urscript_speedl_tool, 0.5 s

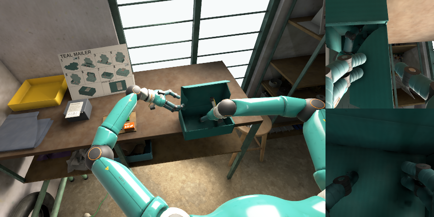R 203 720 602, -9 85 52, 95 -7 29, 60, tips 0 -39 145, 12 38 146, -12 38 146. L 38 595 610, 85 48 21, -17 -13 98, 42, tips 0 30 145, 12 -27 147, -12 -31 146. Base. Camera 1562, -5 72 69, 100 7 0

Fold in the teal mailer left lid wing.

speedl(in_tool([0.000, 0.000, 0.000, 0.00, 0.00, 0.00]), a=5) # right
rq_move(132) # right
set_thumb([0.000, 0.000, 0.000]) # right
set_index([0.000, 0.000, 0.000]) # right
set_middle([0.000, 0.000, 0.000]) # right
speedl(in_tool([0.030, -0.015, -0.055, 0.00, 0.00, 0.00]), a=5) # left
rq_move(138) # left
set_thumb([0.000, 0.020, 0.000]) # left
set_index([0.000, -0.020, 0.000]) # left
set_middle([0.000, -0.021, 0.000]) # left
set_base([0.000, 0.000, 0.000])
